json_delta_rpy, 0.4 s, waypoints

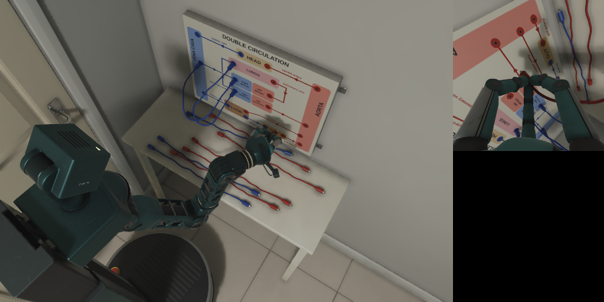R 598 -142 248, 86 18 -48, -41 80 -44, 5, tips 0 -9 150, 9 5 152, -11 6 151. Base. Camera 30 -455 1262, 37 33 -87, 64 -76 -2

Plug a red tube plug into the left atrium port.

{"arm": {"position": {"x": 0.9, "y": 53.5, "z": 56.3}, "rotation": {"roll": 5.4, "pitch": -9.6, "yaw": 18.6}, "grip": 0.00, "thumb": {"thumb_x": 0.0, "thumb_y": 1.5, "thumb_z": -0.8}, "index": {"index_x": -7.0, "index_y": -4.0, "index_z": -4.0}, "middle": {"middle_x": 6.4, "middle_y": -4.0, "middle_z": -3.8}}, "base": {"forward": 0.2, "left": 0.0, "turn_left": 0.0}}
